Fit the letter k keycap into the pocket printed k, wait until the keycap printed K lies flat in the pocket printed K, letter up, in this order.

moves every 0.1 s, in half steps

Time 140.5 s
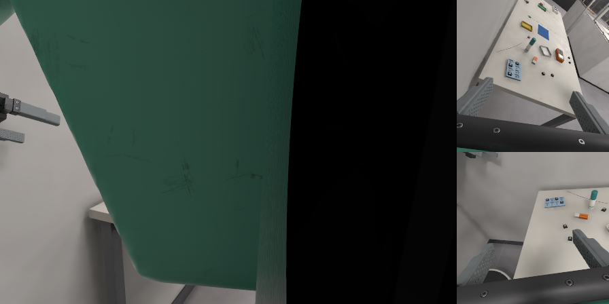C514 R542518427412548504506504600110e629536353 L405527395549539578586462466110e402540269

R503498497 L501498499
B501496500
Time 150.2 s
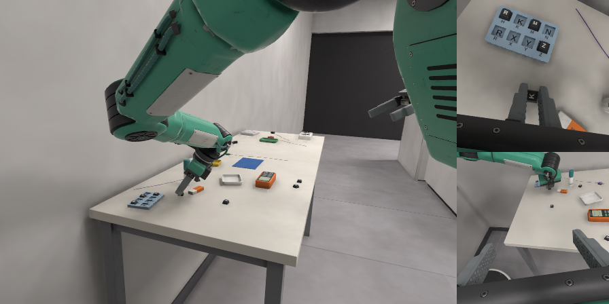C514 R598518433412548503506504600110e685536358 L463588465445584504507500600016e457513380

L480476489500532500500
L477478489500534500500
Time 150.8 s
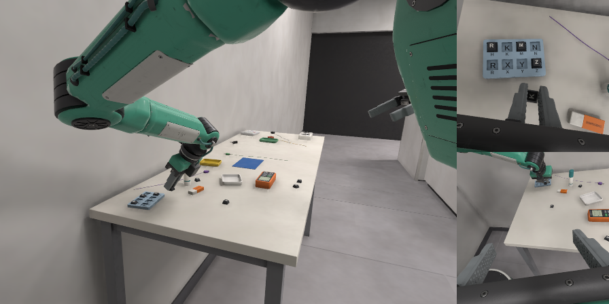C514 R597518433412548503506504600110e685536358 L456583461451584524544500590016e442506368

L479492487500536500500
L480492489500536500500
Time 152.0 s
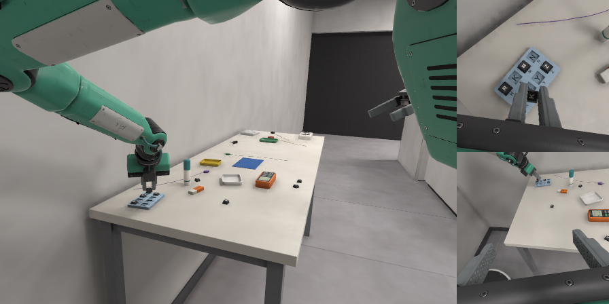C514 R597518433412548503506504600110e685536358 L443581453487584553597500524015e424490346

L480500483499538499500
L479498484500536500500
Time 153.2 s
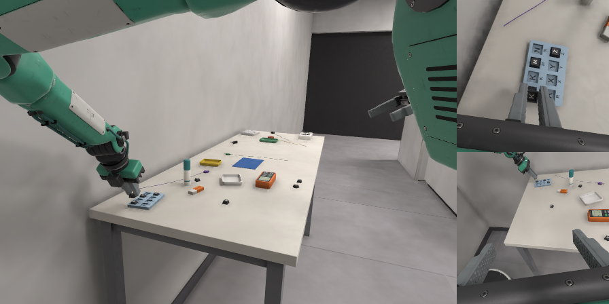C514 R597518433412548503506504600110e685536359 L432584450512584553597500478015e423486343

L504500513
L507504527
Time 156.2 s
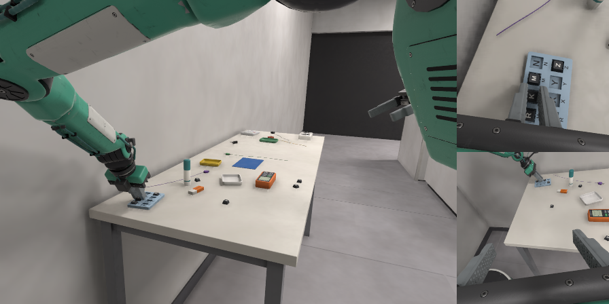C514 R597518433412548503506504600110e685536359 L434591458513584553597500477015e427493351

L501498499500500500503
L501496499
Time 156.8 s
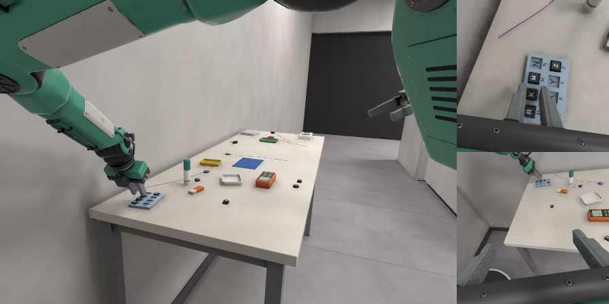C514 R597518433412548503506504600110e685536359 L434585457513584553597500477018e425490348

L494440463
L493444456500500500532
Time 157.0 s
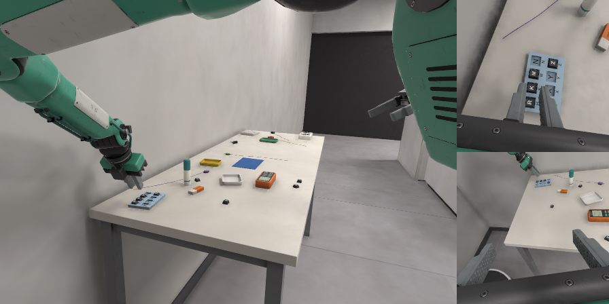C514 R597518433412548503506504600110e685536359 L433580455513584553597500477018e423485343

L493452456
L492460460
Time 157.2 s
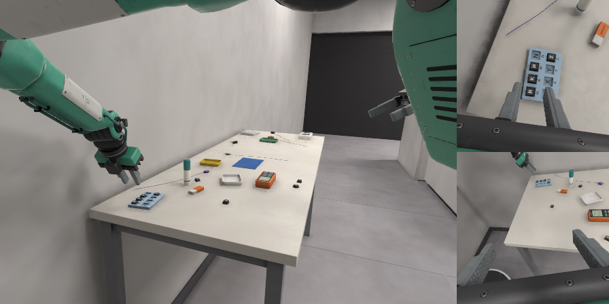C514 R597518433412548503506504600110e685536359 L432574449512584553597500477042e420481338

L494470469
L497478477
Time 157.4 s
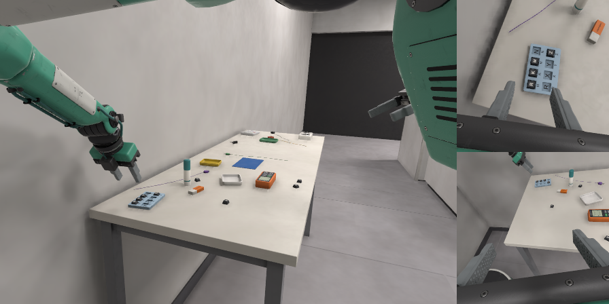C514 R597518433412548503506504600110e685536359 L431571445512584553597500477050e419478335

L501488487
hold
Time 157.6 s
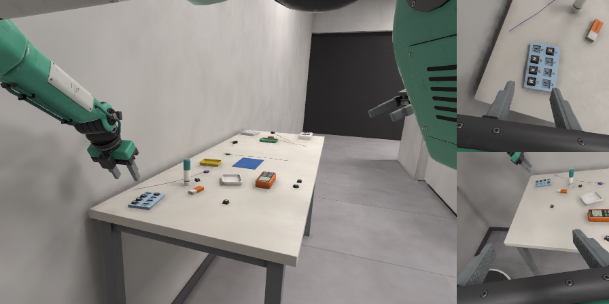C514 R597518433412548503506504600110e685536359 L431569444513584553597500477050e419476334

hold
hold
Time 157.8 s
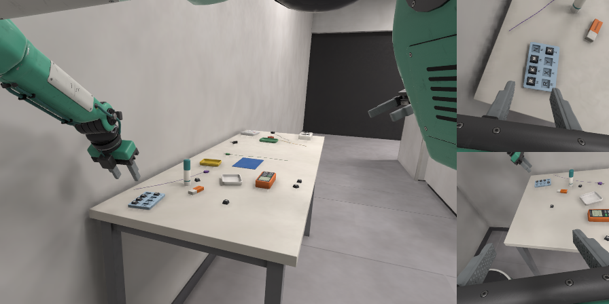C514 R597518433412548503506504600110e685536359 L431569444513584553597500477050e419476334

hold
hold
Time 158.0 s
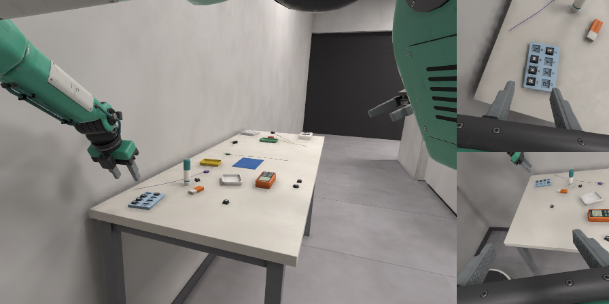C514 R597518433412548503506504600110e685536359 L431570444513584553597500477050e419476334

hold
hold
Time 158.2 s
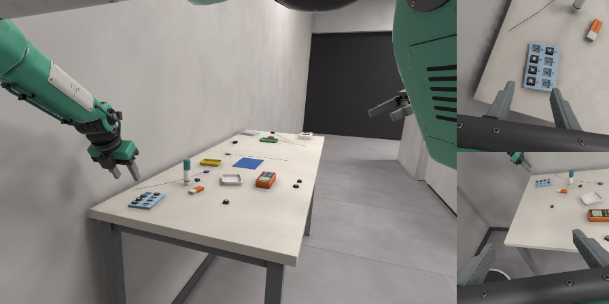C514 R597518433412548503506504600110e685536359 L431569444513584553597500477050e419476334

L501496499
hold
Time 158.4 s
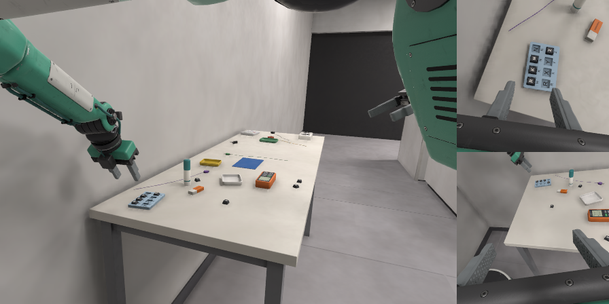C514 R597518433412548503506504600110e685536359 L431569444513584553597500477050e419476334

hold
hold
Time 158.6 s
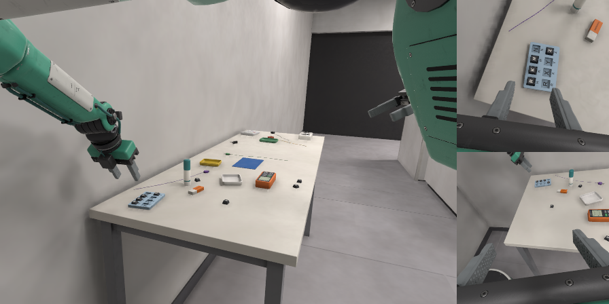C514 R597518433412548503506504600110e685536359 L431569444513584553597500477050e419476334

hold
hold
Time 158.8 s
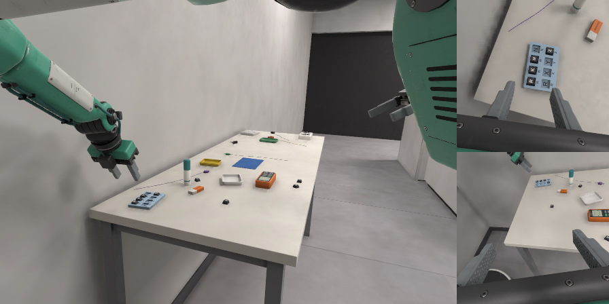C514 R597518433412548503506504600110e685536359 L431569444513584553597500477050e419476334

hold
hold
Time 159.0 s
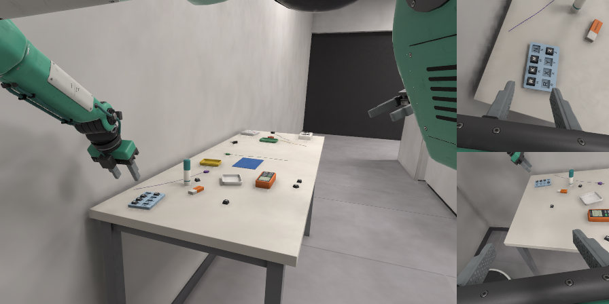C514 R597518433412548503506504600110e685536359 L431569444513584553597500477050e419476334

done
